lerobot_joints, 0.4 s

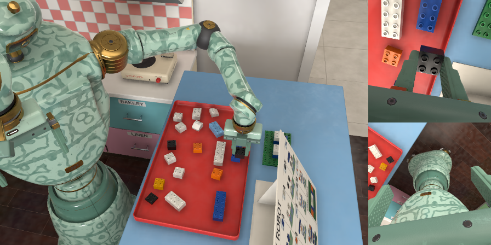R joints 142 23 -93 93 -94 126 -152, 404 -78 473, 0 0 -100, 0 -100 0, 110. L joints 73 79 -78 101 -125 93 125, 427 463 98, -1 -1 -100, 76 65 -1, 30. Torso joints 287. Base. Camera 893 -48 964, -58 37 -73, 59 80 -6
{"right_j1.pos": 142.5, "right_j2.pos": 23.2, "right_j3.pos": -93.5, "right_j4.pos": 92.8, "right_j5.pos": -94.1, "right_j6.pos": 126.1, "right_j7.pos": -152.1, "right_grip.pos": 100, "left_j1.pos": 72.8, "left_j2.pos": 79.4, "left_j3.pos": -77.6, "left_j4.pos": 101.3, "left_j5.pos": -124.7, "left_j6.pos": 92.8, "left_j7.pos": 124.8, "left_grip.pos": 28, "t1.pos": 286.7, "forward.pos": 0.0, "left.pos": 0.0, "turn_left.pos": 0.0}

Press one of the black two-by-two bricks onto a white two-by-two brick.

{"right_j1.pos": 142.5, "right_j2.pos": 23.1, "right_j3.pos": -93.6, "right_j4.pos": 92.7, "right_j5.pos": -94.1, "right_j6.pos": 126.1, "right_j7.pos": -152.2, "right_grip.pos": 100, "left_j1.pos": 73.9, "left_j2.pos": 77.8, "left_j3.pos": -76.0, "left_j4.pos": 80.1, "left_j5.pos": -121.7, "left_j6.pos": 93.8, "left_j7.pos": 104.2, "left_grip.pos": 0, "t1.pos": 286.7, "forward.pos": 0.0, "left.pos": 0.2, "turn_left.pos": 0.0}
